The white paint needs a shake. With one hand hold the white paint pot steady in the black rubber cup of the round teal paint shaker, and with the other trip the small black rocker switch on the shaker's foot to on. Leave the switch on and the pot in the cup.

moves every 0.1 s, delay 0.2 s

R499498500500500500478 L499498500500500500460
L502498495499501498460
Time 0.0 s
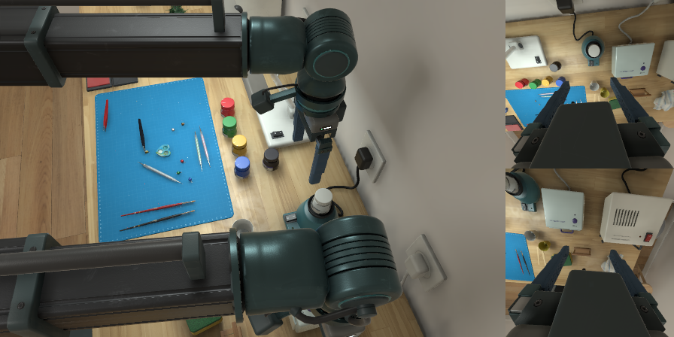C557 R518645280499600500524500403080e492582278 L519645349500600500525500403080e493582348

L506498486499504495460
L506497475497507492500
L503496467495509489460
R500498505501499499500 L495494464494511488460
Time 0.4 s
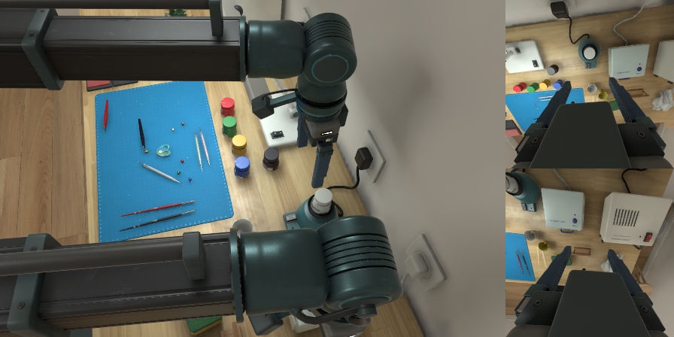C557 R518645280499600500524500403058e492582277 L521644343506600498520497402060e492582344

R501498512504497497500 L487493466494512487460
R502497520507494494500 L479491470494512487469
R503496527509491492500 L474490475494512487500
R504494533510490490500 L470488481493512487500
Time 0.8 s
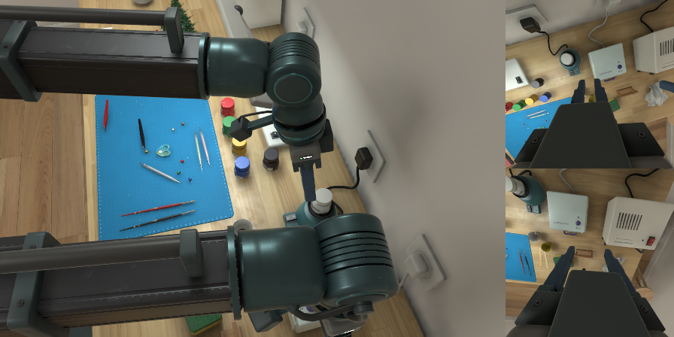C557 R518645283502600504527503404058e491582278 L518643330521597489504488401010e482582339

R505492534511490489500 L469487488493512487500
R504491533510490489500 L470486496494511487500
R504489533510490489500 L471484501495511486500
R504487533510490488500 L474483509496511485500
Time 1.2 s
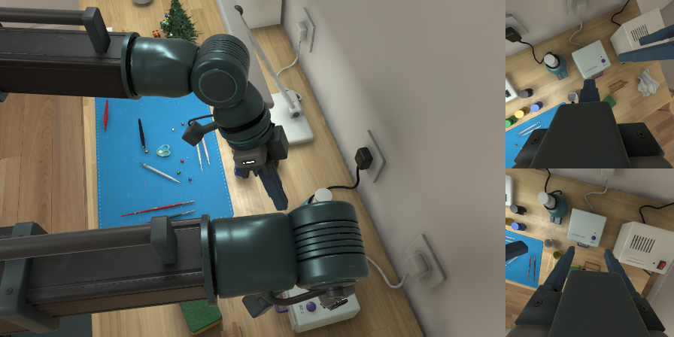C557 R521642298516596521544512411058e485582282 L505638323537589474482479404000e456582340

R504486532510491488500 L478482516497511485500
R503484531509491488500 L483482523498511485500
R503483530509491487500 L488482528499510485500
R502481530509491486500 L492483528500508486500
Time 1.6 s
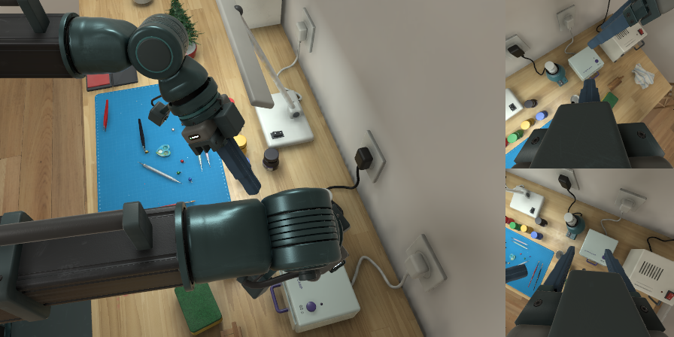C557 R523637312527589537558515420058e480582285 L495631329550579463462481409000e439582351

R501480530508492486500 L494487524501506489500
R501479528508492486500 L497492516501504493500
R501478527508492486500 L499496507
R500476526508493485500
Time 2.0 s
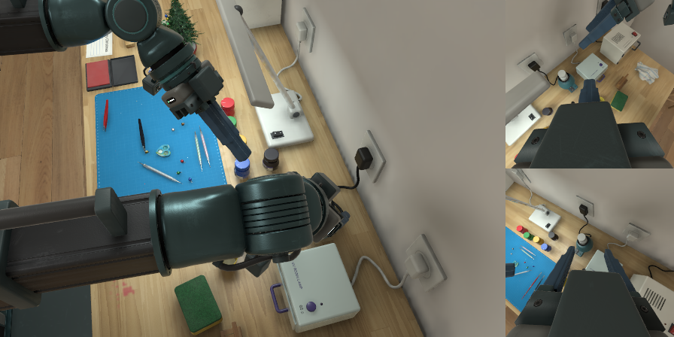C557 R524630325538577551570512429058e474582288 L493626339558570459452489413000e432582361

R499475525507493485500
R498477521506494487500
R498481516505496489500
R498487510503498493500
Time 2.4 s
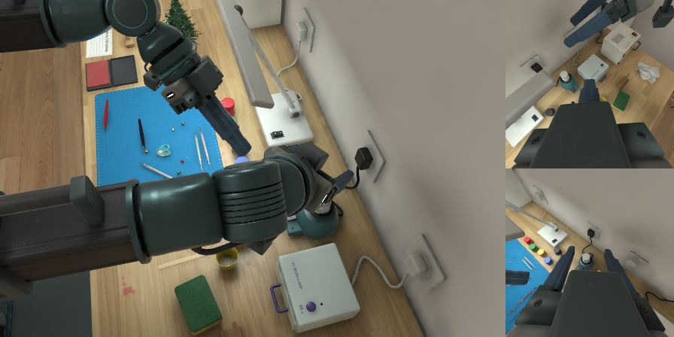C557 R524622334546564561578504437058e470582290 L493626340558570459451489413000e432582362

R498493504502499497500
R499497501
hold
hold
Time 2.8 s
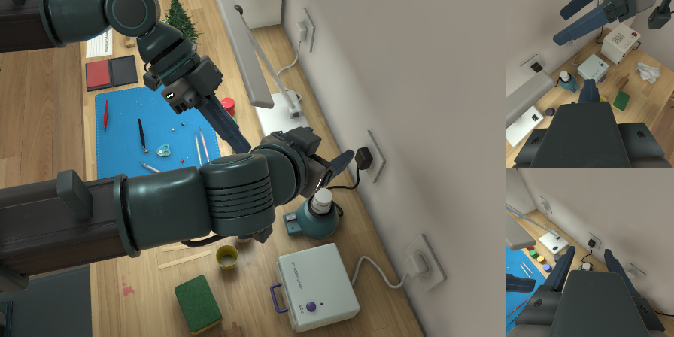C557 R524618338549558565580500440058e467582291 L493626340558570459451489413000e432582362

hold
hold
R498498499 L498498499
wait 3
R499499500 L499499500
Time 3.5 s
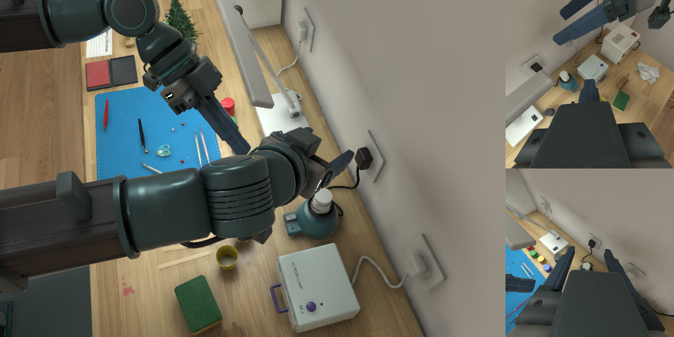C557 R524618338549558565580500440058e467582291 L493626339558570459451489413000e432582361

R498501500e500503500 L498502500e500503500
R498506500e500508500 L498506500e499508500
R499511500e501513500 L499511500e500513500
R499516500e501517500 L499516500e500517500
R499520500e501521500 L499521500e501521500
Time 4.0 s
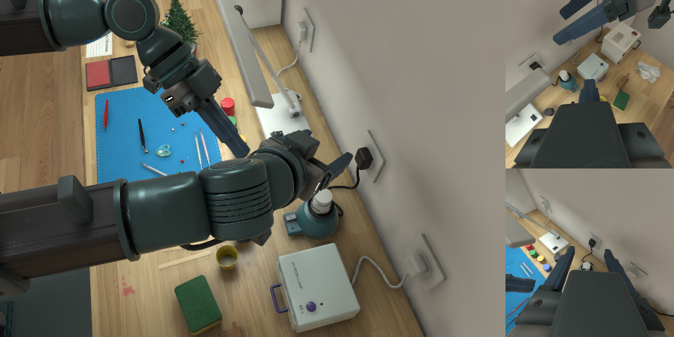C557 R523621338549558565580500440058e467584291 L493629339558570459451489413000e432584361

R499524500e501523501 L499524500e501523499
R499528500e503523502 L499528500e503523499
R499528500e502523502 L499527500e502523499
R499526500e501522501 L499526499e501522499
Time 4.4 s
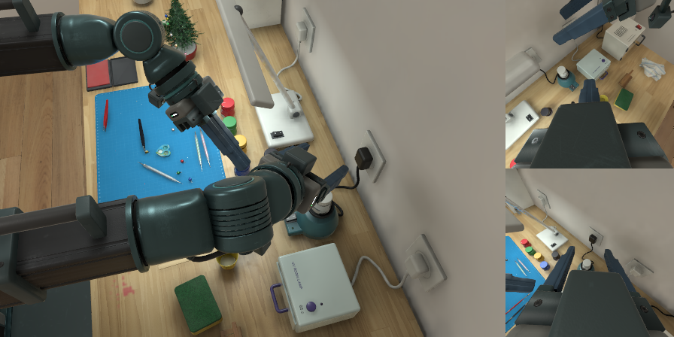C557 R523631338549559564580500439058e467594291 L493639340557571459451489413000e432594361

R498524500e500523500 L499524500e500523500
R498523500e500522500 L499524500e500522500
R499523500e501523499 L499524500e500523500
R500525499e502522500 L499525500e501522499
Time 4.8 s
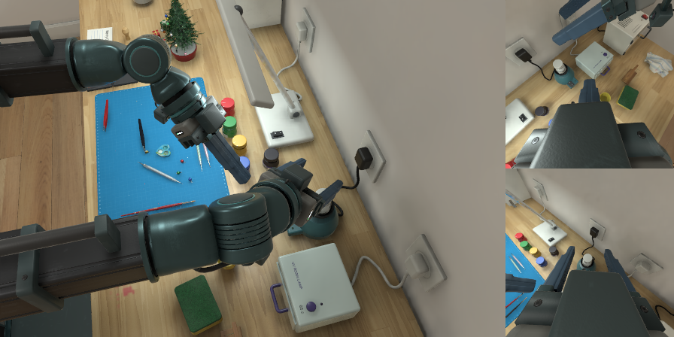C557 R523641338549559564580500440058e467604291 L493649340557571459451489413000e432604361

R499525499e501522500 L499525500e501522500
R499524500e501523500 L499525500e500523500
R499523500e500522500 L499524500e500522500
R499523500e501522500 L499523500e500522500
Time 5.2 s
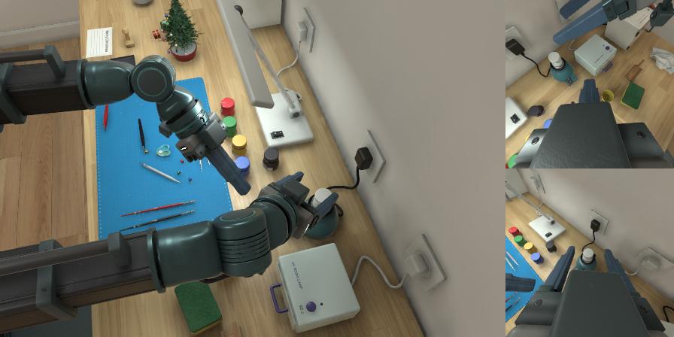C557 R523651338549559564580500439058e468614291 L493659340557572459451489413000e432614361

R499524500e501522500 L499524500e500522500
R499525500e501523500 L499525500e501523499
R499525500e501523500 L499525499e501523499
R499524500e500523500 L499524499e500523500
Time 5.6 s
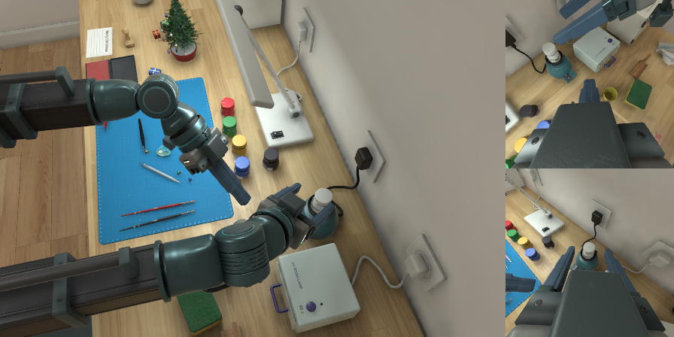C557 R523661338549559564580500440058e468624291 L493669340557571459452489413000e432624361

R499523500e500522500 L499524500e500522500
R499524500e501523500 L499525500e501523500
R499524500e500523500 L499524500e500523500
R499520500e500522499 L499520500e499522501
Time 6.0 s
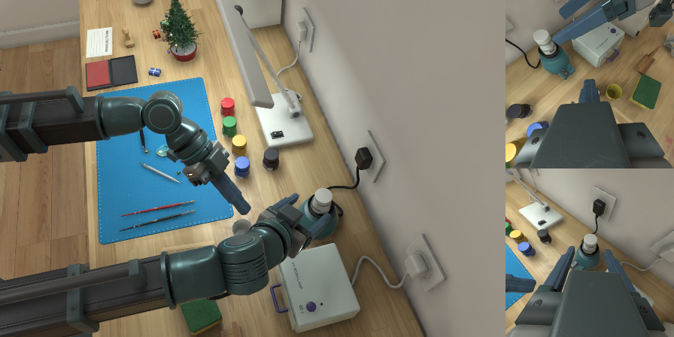C557 R523671338549559564580500440058e468634291 L493679339557571459452489413000e432634361

R499516500e499521498 L499516500e497521502
R499510499e499514498 L499510500e499514501
Re500506499 L499504500e500506500
R499499500 Le500501500
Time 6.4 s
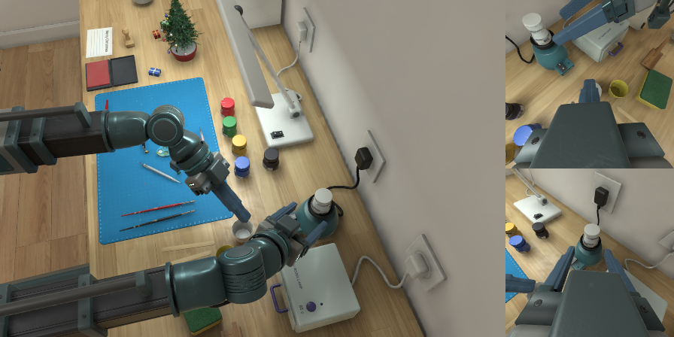C557 R523679338549558565580500440058e467642291 L493686339558570458451489413000e432642361

hold
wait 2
R501499500500496500500 L503500501500503501500
R504499501499493500500 L508501501500506502500
R510502510499492501500 L515502502500510503500
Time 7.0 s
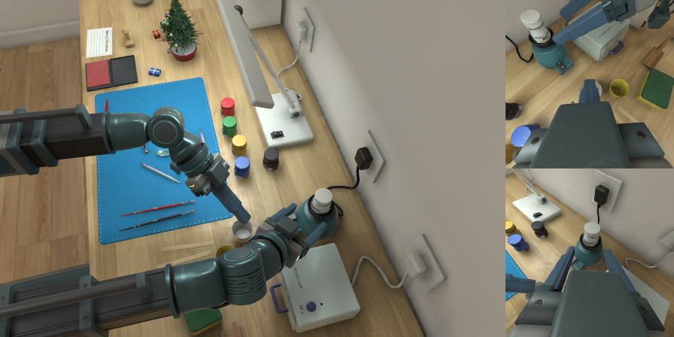C557 R523679338549558565580500440058e468642291 L493687339558570458451489414000e433642362

R514503519498492501500 L517503503500513503500
R516504523497495501500 L519502504500515503500
R513504522497498501500 L519501503499515503500
R509502517498499501500 L519501503499515503500
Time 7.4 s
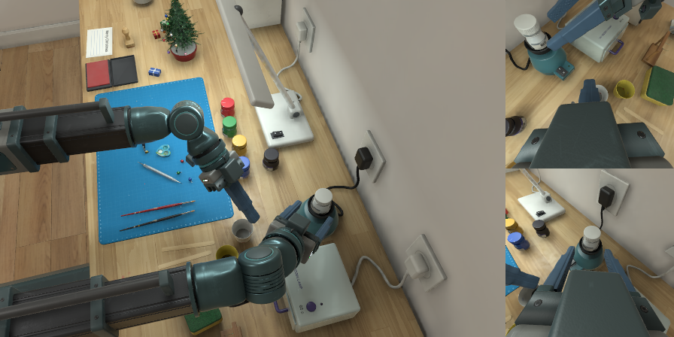C557 R528680343541560569586500449058e479642295 L499688341548573450439487422000e447642368

R506501512499500501478 L518501504500515503500
R503500506 L518502504501515503500
L519503504502515503500
L517504504503513503500
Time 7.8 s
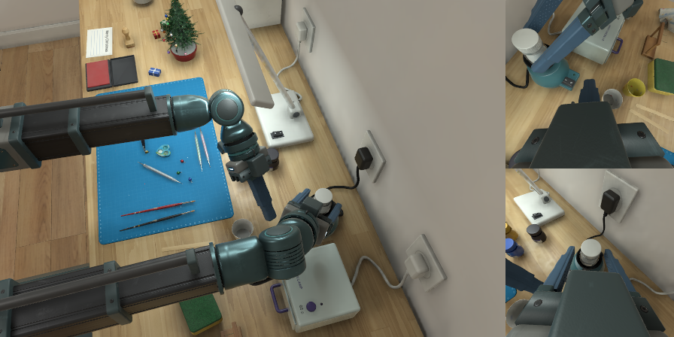C557 R532682349539563568587500450058e483642300 L507689342532574441424483437000e465642374

L513505503504511502500
L509504502504508501500
R499498500 L506502502503505501500
L503500501
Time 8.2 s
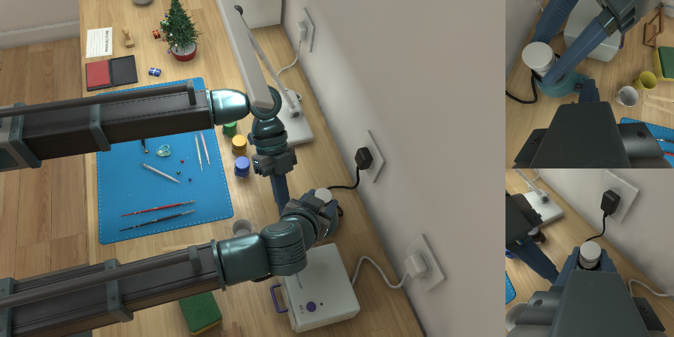C557 R532682350539563568587500450038e483642300 L514692344518578440414483451000e479642375

R499498500500500500497
L499498500500500500500
hold
hold
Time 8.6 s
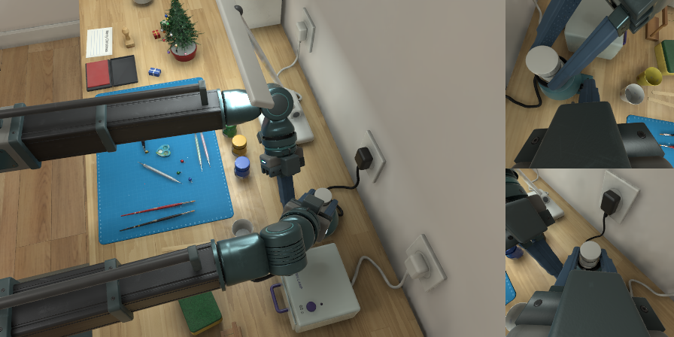C557 R532682350539563568587500450038e483642300 L516693344516579441413483454000e481642375

hold
L500498500
R500498500
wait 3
L502501501502501500500
L504504501504501501500
L503506501506500502500
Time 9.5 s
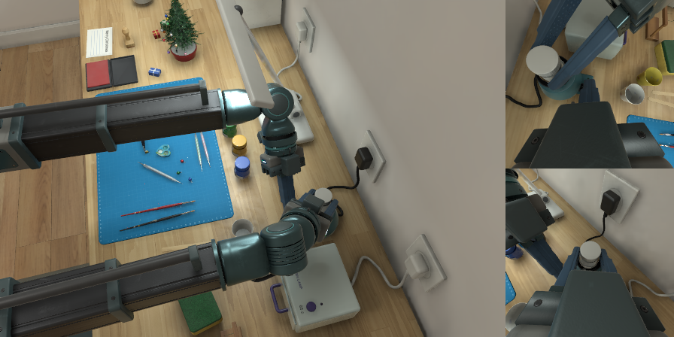C557 R532682350539563568587500450038e483642300 L516693344516579441413483454000e482642375

L501507500507500502500
L500506500506500501500
L500503499505500501500
hold
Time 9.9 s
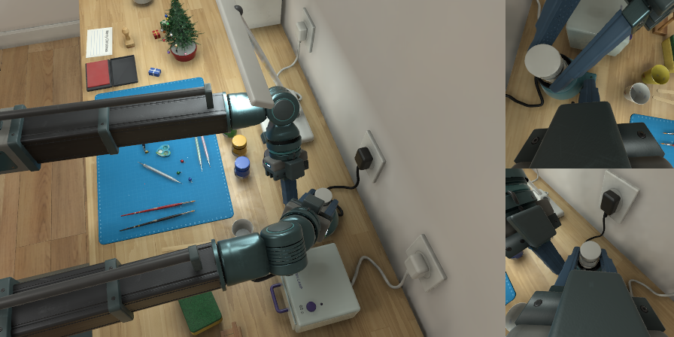C557 R532682350539563568587500450038e483642300 L517696344513585449413485453000e484642372

L498498499500500500500
L497494499496500499500
L495489499492500498500
L492487499491500498500
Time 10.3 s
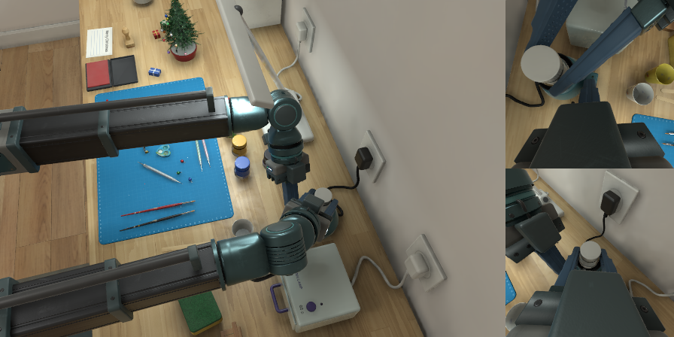C557 R532682350539563568587500450038e483642300 L518696344514585450413486452000e484642372

L490487499492501498500
L493491499495500499500
hold
hold
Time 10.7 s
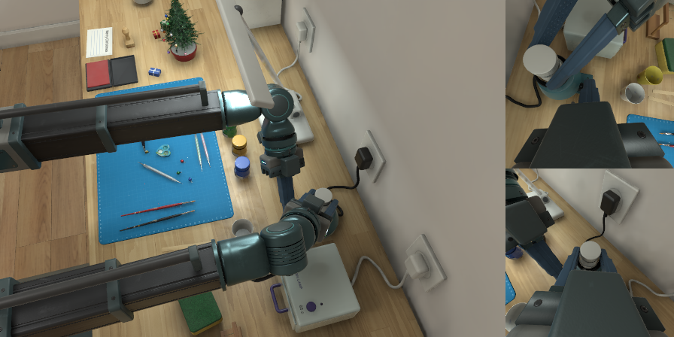C557 R532682350539563568587500450038e483642300 L515692344516579440412483455000e480642376

hold
R499498500500500500520 L497496500499499499500
L494495499498496499500
L490493500497494498500
R499498500500500500540 L488491500496492498500
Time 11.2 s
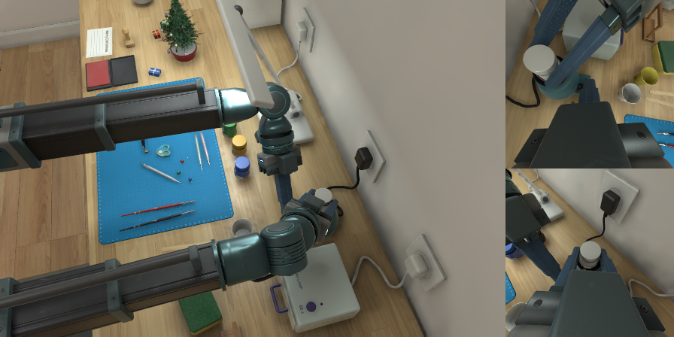C557 R532682350539563568587500450038e483642300 L514691344517577439413483453000e478642376

R499498500500500500539 L486490502495493498500
L485490504495494498540
L483489508495496498540
R499498498 L482489510495499497540
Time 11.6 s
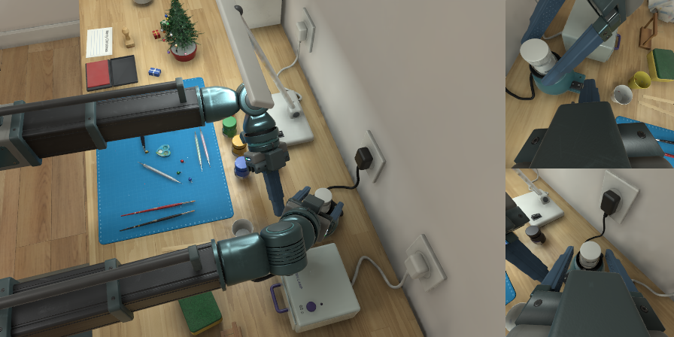C557 R532682350539563568587500450077e483642300 L509689344525573437418482446000e467642378

R495496493501500499500 L482490512495501497540
R491494485502500499500 L482490514495502498540
R485493476503500498500 L485491512496503498540
R480492469503500498500 L488494509498502498540
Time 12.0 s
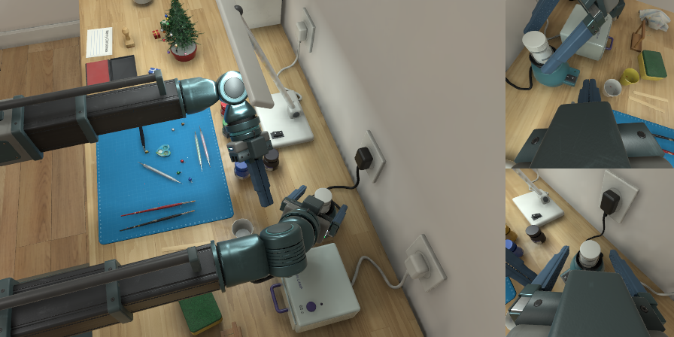C557 R531681348539562568587500450080e481642297 L502685349529567432418481446015e459642385

R478492464503500498500 L494496504499501499540
R479493465503499498500 L497498501500501500529
R483494472
R487496479501500499500 L499498500500500500500
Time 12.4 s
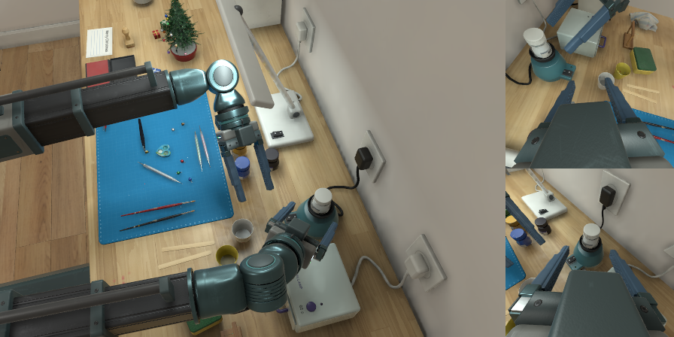C557 R523679334541558571587500450080e471642284 L498683352529565429416481449072e456642388

R493497489
hold
hold
hold
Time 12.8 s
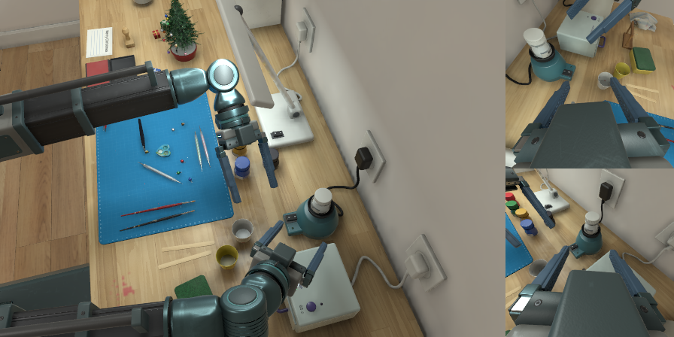C557 R519678327541556572587500450080e467642279 L498683352528565429416481449080e456642388

hold
hold
hold
hold
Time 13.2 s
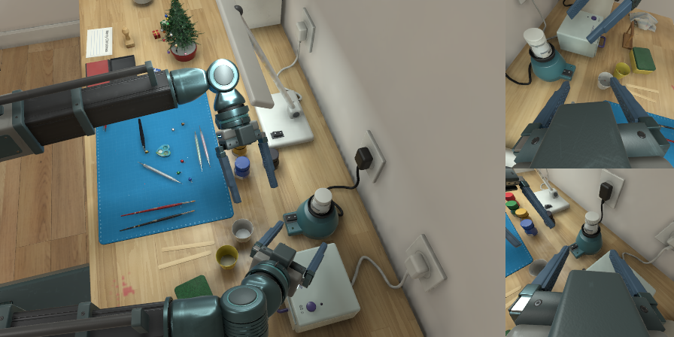C557 R519678327541556572587500450080e467642279 L498683352528565429416481449080e456642388

hold
hold
hold
hold
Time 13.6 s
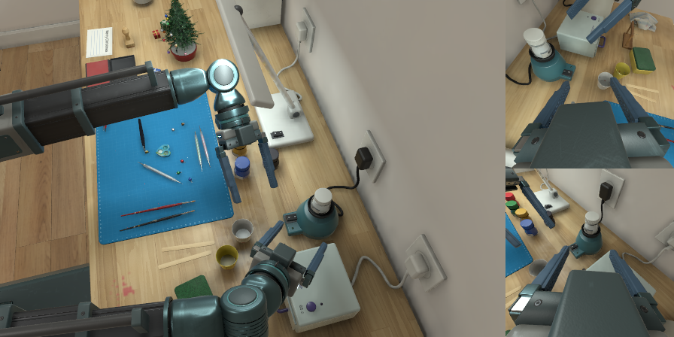C557 R519678327541556572587500450080e467642279 L498683352528565429416481449080e456642388

done
